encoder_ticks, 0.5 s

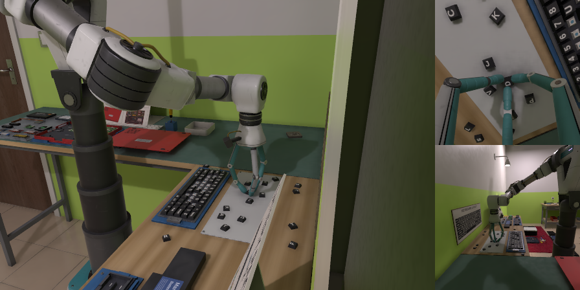R joints 60 24 -94 98 60 -78 -37, 504 -14 11, 0 0 -100, -41 91 0, 15, tips 0 -14 199, 12 7 199, -12 7 199. Torso joints 487. Base. Camera 628 -825 474, -24 90 -37, 97 25 -3
2735,2322,975,3160,2733,1157,1632,15,0,-14,199,12,7,199,-12,7,199,487,0,0,2048

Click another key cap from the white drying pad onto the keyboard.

2736,2351,955,3324,2703,1100,1675,0,0,-12,198,10,5,198,-9,5,198,487,0,0,2048
